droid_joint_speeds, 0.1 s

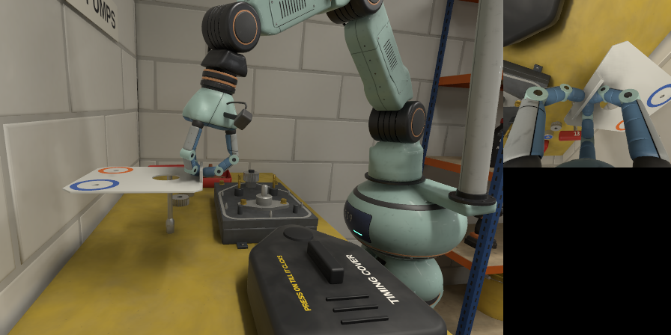R joints -27 31 82 -10 51 33, 549 251 1040, 20 0 -98, 98 -2 20, 1, tips 0 -13 132, 5 4 133, -5 4 132. Torso joints 296. Base. Camera 547 748 1161, -18 -96 -21, -98 17 5

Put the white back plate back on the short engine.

[0.02, -0.48, 0.50, -0.09, 0.29, 1.64, 0.86, 0.000, 0.000, 0.000, 0.000, 0.000, 0.000, 0.000, 0.000, 0.000, 0.000, 0.000, 0.000, 0.00]
